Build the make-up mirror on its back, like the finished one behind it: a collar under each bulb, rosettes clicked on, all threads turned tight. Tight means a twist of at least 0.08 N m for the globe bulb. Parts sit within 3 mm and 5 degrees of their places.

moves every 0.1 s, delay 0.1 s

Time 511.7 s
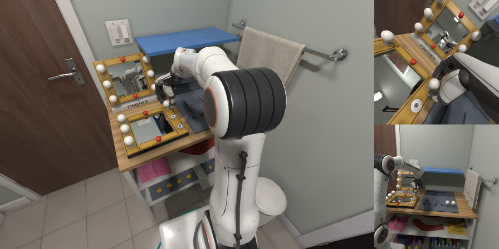C545 R475623412501600501425500566049t521531676i534602678m509602678r486557594l470555585e524537296 E480545

R501499499499467501500
R501499500499464501500
R501499500499459501500t500506499i500497499m500497499r500500499l500500499
R500500499498458501500t500503500i500497500m500496500r499500500l501500500
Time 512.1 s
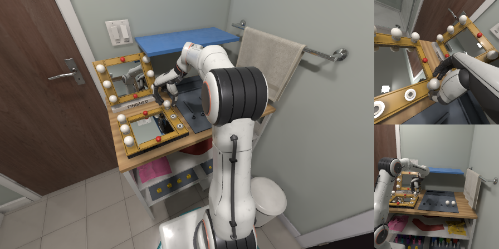C545 R475623412501600501402500519049t521531676i534601678m509601678r486557594l470555585e523545312 E480545

R500500499498463501500t500508500i500492500m500491500l500500501
R500500499498473500500t500509501i500490501m500489501r500500501l500500501
R500500499498487500500t500510500i500490500m500496500
R500500499499502500500t500496500i500495500
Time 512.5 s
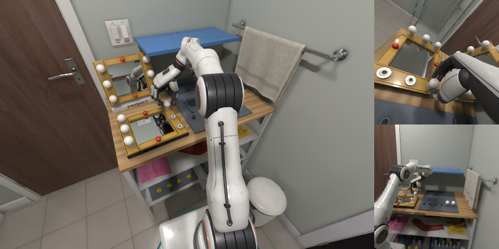C545 R475623412500600501404500474034t522538677i534593678m509593678r486557594l470555585e521553323 E480545

R500500499499516500500t500507498i500498499m500496498r500500499l501500499
R500500499499528500500t501516496i499494498m500491497r500500496l501500496
R501499499500537500500t502525493i498491497m500489496
R501499499501542500500r500500496l501501496
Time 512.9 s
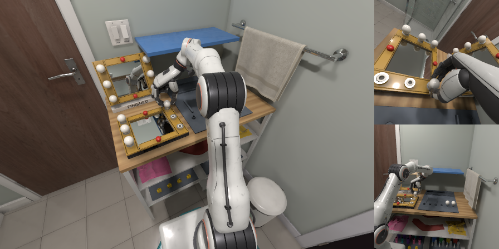C545 R475623412500600499400500493031t521538677i534590678m509591677r486557593l470555584e522549318 E480545

R500499499501541500500i498490497r500500496l501501496
R500499499502537500500t503523494m500490497r500500496
R500499499502534500500r500501496l500501497
R500499499502531499500r500501496l500501497
